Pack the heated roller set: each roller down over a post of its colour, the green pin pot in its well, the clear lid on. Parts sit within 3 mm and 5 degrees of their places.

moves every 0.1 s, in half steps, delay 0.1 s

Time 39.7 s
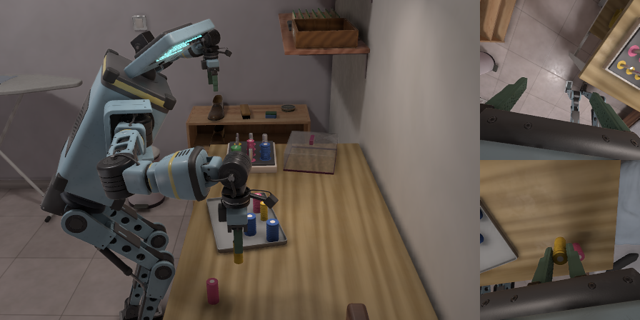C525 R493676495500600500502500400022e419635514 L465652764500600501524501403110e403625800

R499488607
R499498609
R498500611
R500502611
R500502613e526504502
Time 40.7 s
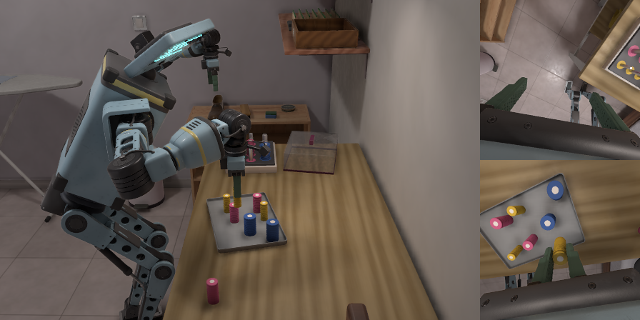C525 R492672554500600499502499400022e428635515 L465652764500600501524501403110e403625800

R501500609
R501502609
R499500609
R499500609
R499500609e592496555
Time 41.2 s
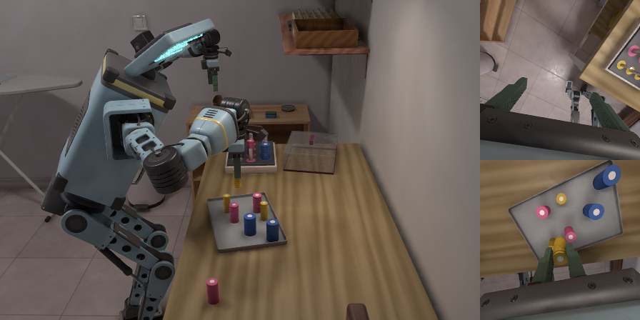C525 R492672585500600500502500400022e450635522 L465652764500600501524501403110e403625800

R499500609e590494563
R499500609e588494572
R501500609e584496580
R501500609e578492588
R498500611
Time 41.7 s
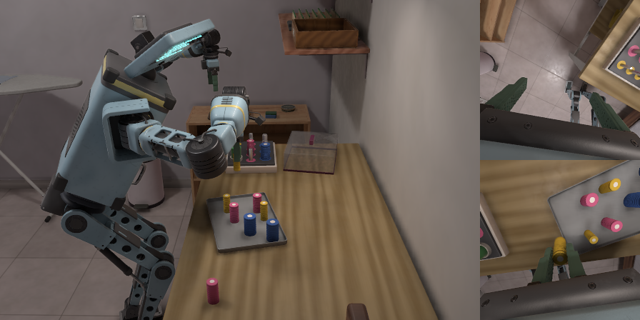C525 R492672615500600499502499400022e475634541 L465652764500600501524501403110e403625800

R498498611
R499500609502500500500
R499500609
R499500609
R499500609e527486603
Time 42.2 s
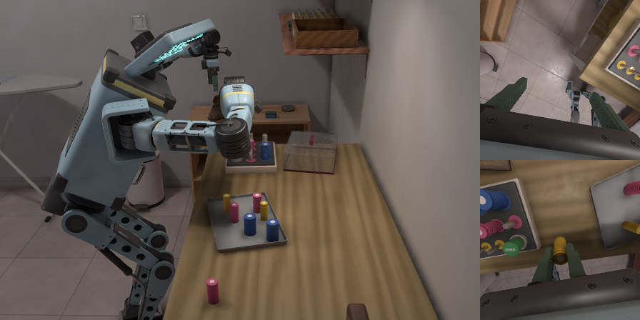C525 R491672645500600500502500400022e492633569 L465652764500600501524501403110e403625800

R499500609
R499500609
R499500607
R499502598
R500504586
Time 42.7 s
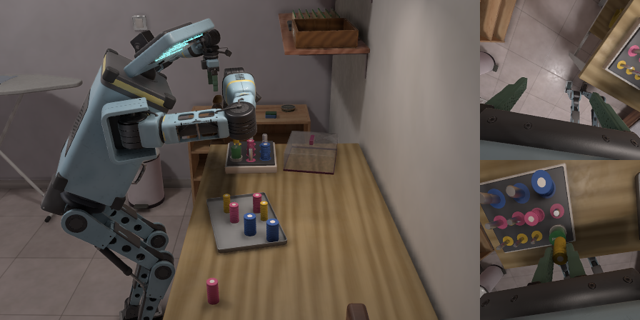C525 R490672675500600500502500400022e496631599 L465652764500600501524501403110e402625800

R500510560
R501512531
R501508513
hold
R500502500
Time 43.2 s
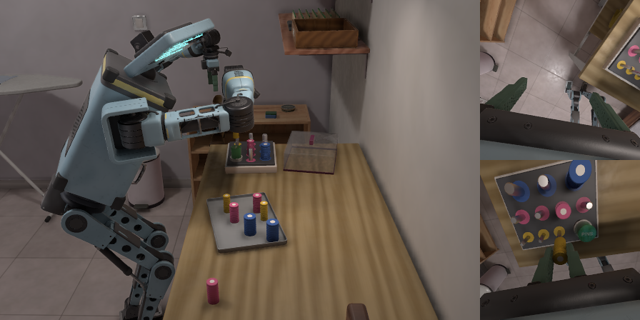C525 R490674689500600500502500400022e495631613 L465652764500600501524501403110e402625800

hold
hold
R502510500
R501520502
R502524500
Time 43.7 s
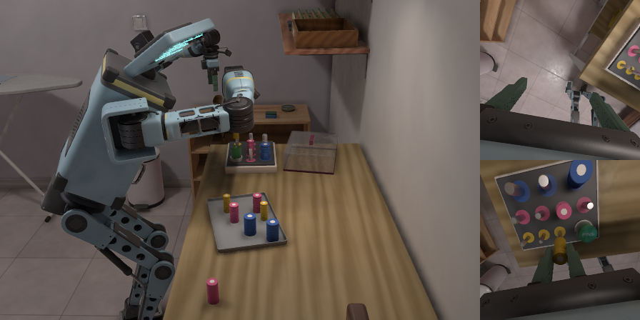C525 R490675689500600500502500400022e495632613 L465652764500600501524501403110e402625800

R500526500
R500536500e501512494
R500546500
R500546500
R500542500
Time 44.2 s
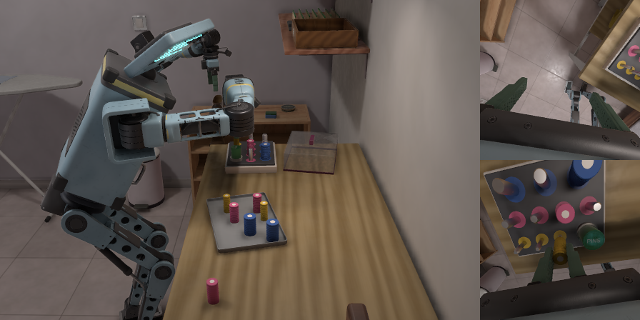C525 R490684689500600500502500400022e495636612 L465652764500600501524501403110e402625800

R500530500
R500516500500500500511
hold
hold
hold
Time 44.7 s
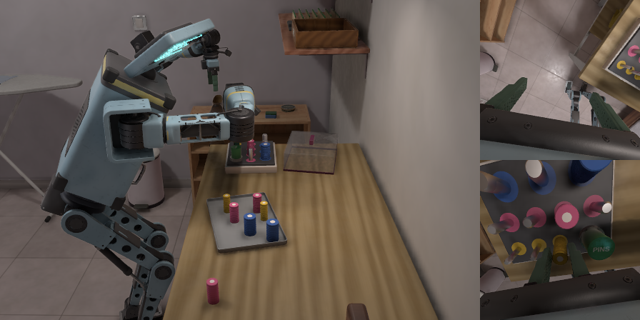C525 R490691689500600500502500400033e495640612 L465652764500600501524501403110e403625800

hold
hold
R500474500
R499450494
R498444467
R495454433500500500517
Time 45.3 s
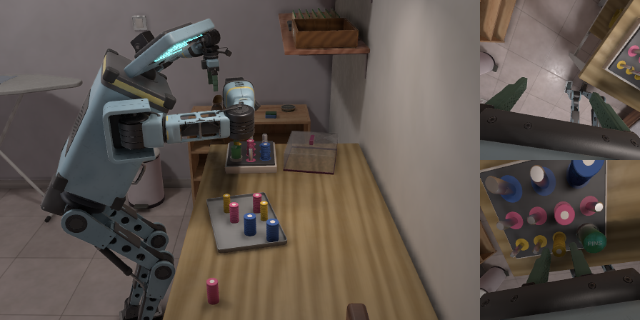C525 R490684688500600500502500400033e495638612 L465652765500600501524501403110e403625800

R495472408e507484411
R494490396e502494398
R493500393e494500394
R491502393
R491502393
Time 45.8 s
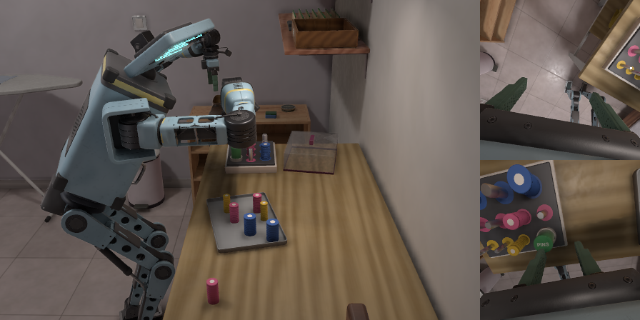C525 R489679662501600501502501400050e496635588 L465652764500600501524500403110e402625800

R493502391
R493502391
R493502391
R493500391
R493500393498500500500
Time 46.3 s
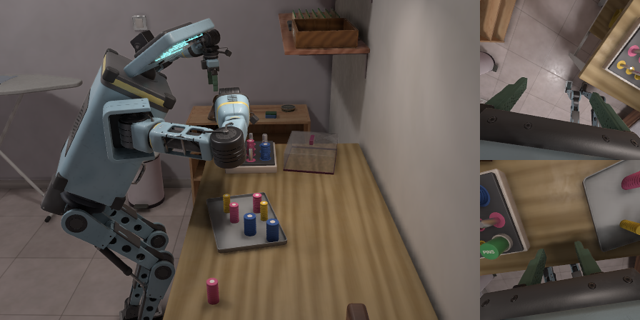C525 R487679632500600501502501400050e487637558 L465652764500600501524500403110e402625800

R493500393
R491500393e414496405
R491502393e404492411
R493500391
R493498391
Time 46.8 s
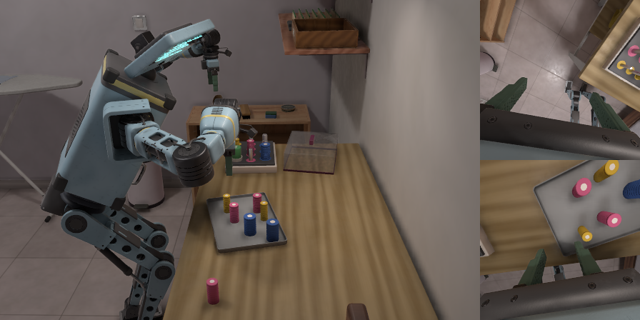C525 R484680602500600501502501400050e465636531 L465652764500600501524500403110e403626800

R491500391
R491500393
R493500393
R493500393
R493500393
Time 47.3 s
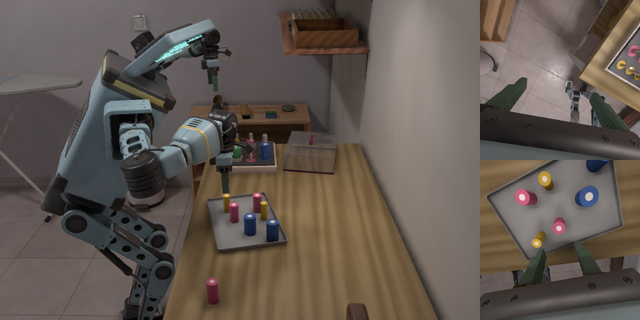C525 R483679573500600501502501400050e434636516 L465652764500600501524500403110e403626800

R491500393e414500490
R491500393
R493500393
R493500393
R493500393e458502502
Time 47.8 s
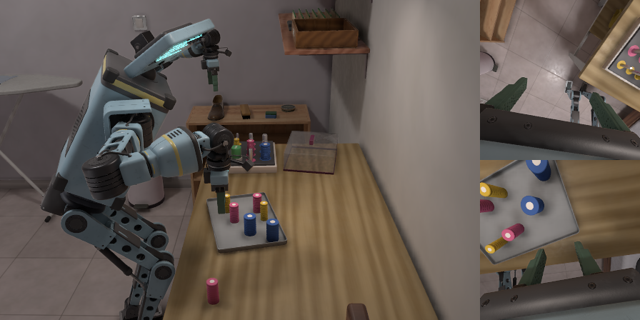C525 R481679543500600501502501400050e411635514 L465652764500600501524501403110e403625800

R493500393e468506503
R493500393
R491500393
R493498393
R493502393e500502500
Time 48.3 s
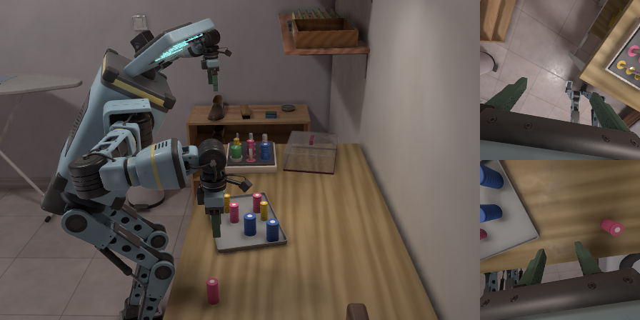C525 R478679514500600501502501400050e402634514 L465652764500600501524501403110e402625800

R492508395e506504499
R493516400e513500499
R494532412e519502496
R498546432e517504498
R501544461e511506498
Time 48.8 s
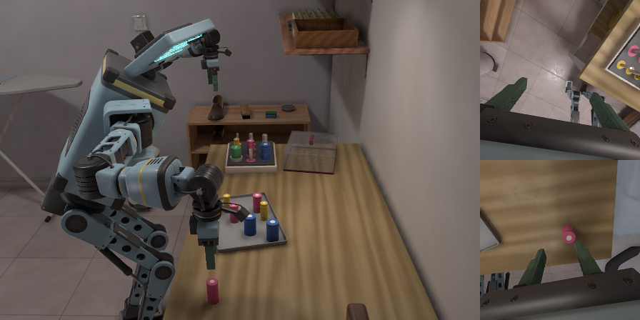C525 R476685487500600501502501400050e404635514 L465652764501600501524501403110e403625800

R501534486
R502516499
hold
hold
hold
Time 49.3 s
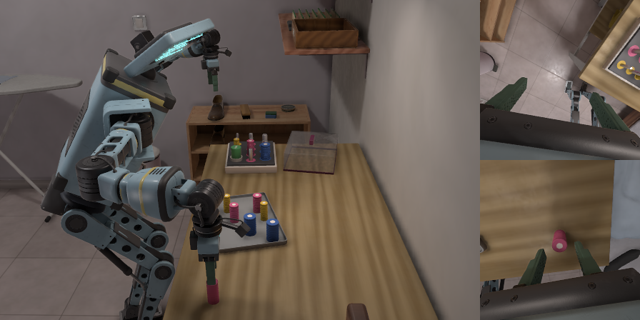C525 R477691483500600500502500400050e406636514 L465652764500600501524501403110e402625800

R500514500
R500528502
R500538502
R502540500
R502532500
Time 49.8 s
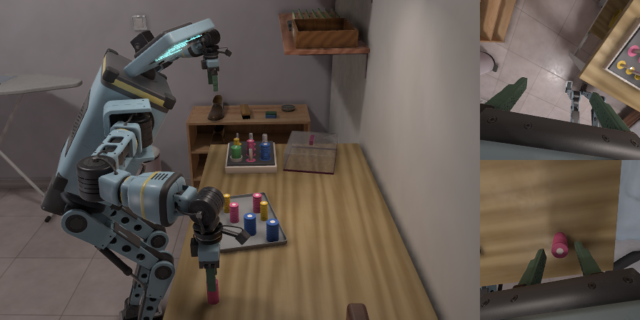C525 R476697484500600500502500400050e406636514 L465652764500600501524501403110e402625800

R500522500
R500510500
R500504500
hold
R500500500500500500460
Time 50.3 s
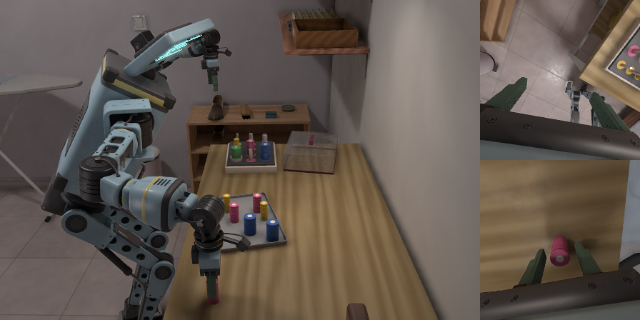C525 R477701484500600500502500400050e406636514 L465652764500600501524501403110e402625800

R500498500500500500460
R500498500500500500460
R500500500500500500471
hold
hold
R500486500
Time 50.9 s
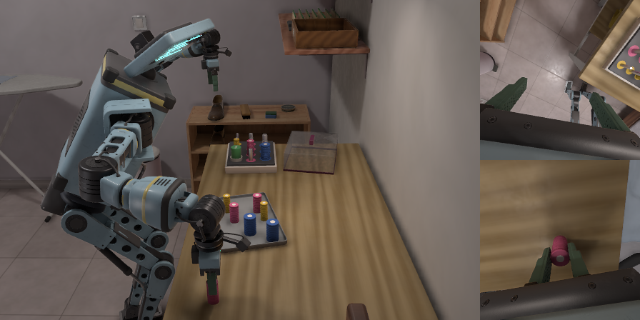C525 R477701484500600500502500400028e406636514 L465652764500600501524501403110e402625800

R500462500
R499436504e491498502
R501412513e496494501
R505404532e496492501
R509416558e496492501
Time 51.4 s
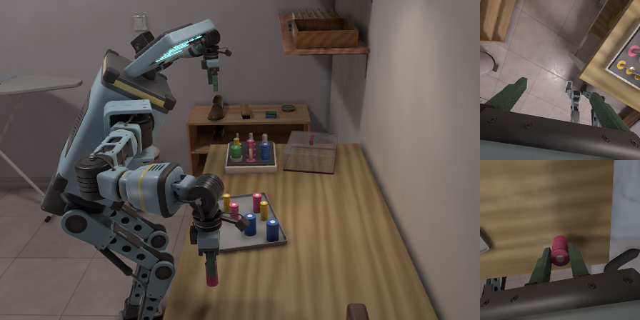C525 R477685486500600500502500400028e405635514 L465652764500600501524501403110e403626800

R512438579e500494500
R515458592
R517476601e502484500
R518490605
R518498607
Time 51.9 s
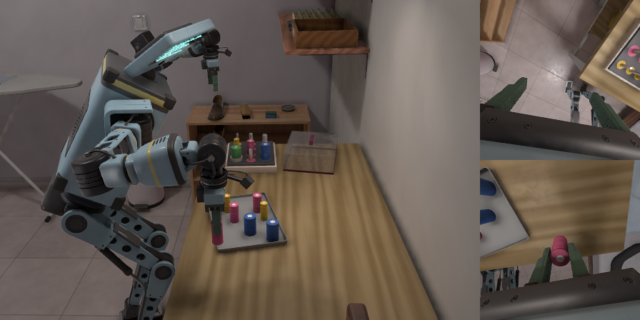C525 R480672509500600500502500400028e404632514 L465652764500600501524501403110e403625800

R517502609
R517502609
R519502609
R518502607e552512498
R518502607
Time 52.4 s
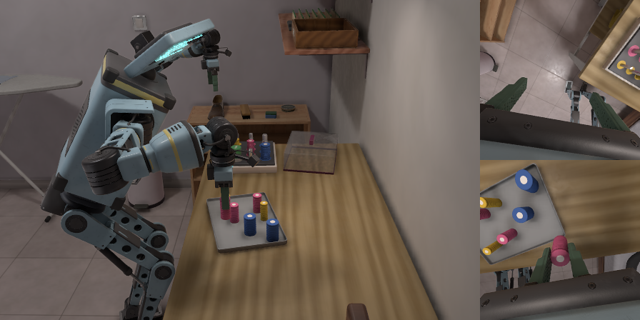C525 R485672539500600500502500400028e412631514 L465652764500600501524501403110e403625800

R518500605
R518500607
R518500607
R518500607
R518500607
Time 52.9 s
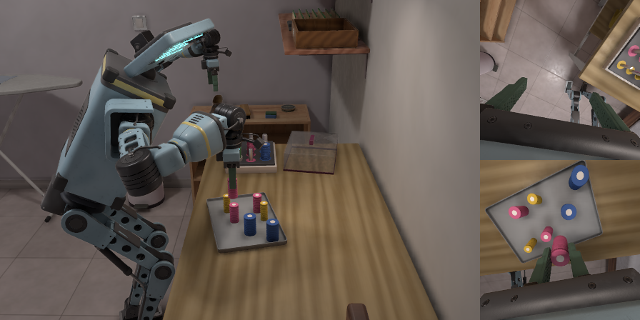C525 R489672568500600500502500400028e432634516 L465652764500600501524501403110e402625800

R518500607
R516500607e602506547
R516500605
R518498605
R518500607
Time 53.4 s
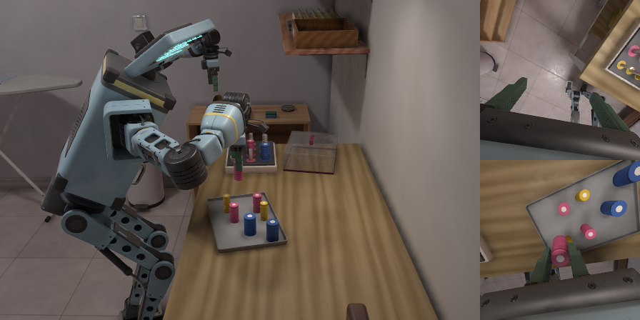C525 R493672598500600500502500400028e460636528 L465652764500600501524501403110e403626800

R517500609
R516500607
R516500607e567490588
R516500607e559482590
R516500605e551486595
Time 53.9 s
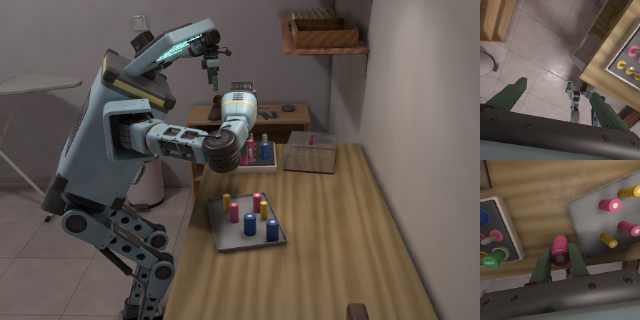C525 R498672627500600499502499400028e483636551 L465652764500600501524501403110e403625800

R516500607e543476595
R518498607502500500500e535474595
R518498607e528480597
R515502600
R515502594
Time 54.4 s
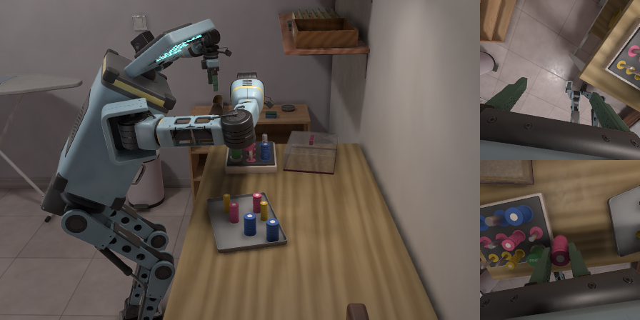C525 R502672657500600500502500400028e494631578 L465652764500600501524501403110e403625800

R511508573
R506512545
R503512521
hold
hold
